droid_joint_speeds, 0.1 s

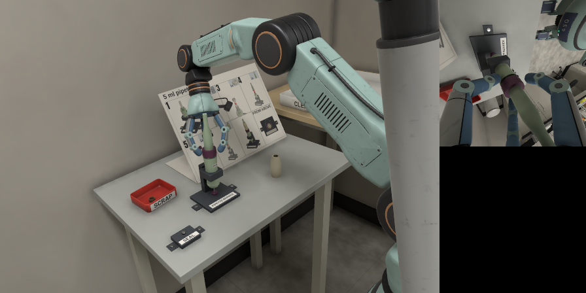R joints 12 35 62 16 99 -152, 494 -39 918, -38 32 -87, -65 57 50, 49, tips 0 -32 147, 28 16 147, -28 17 147. Torso joints 132. Base. Camera -106 541 1351, 62 -64 -46, -75 -65 -10

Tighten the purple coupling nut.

[0.00, 0.00, 0.00, 0.00, 0.00, 0.00, 0.72, 0.000, 0.040, 0.000, -0.040, -0.020, 0.000, 0.030, -0.010, 0.000, 0.000, 0.000, 0.000, 0.00]
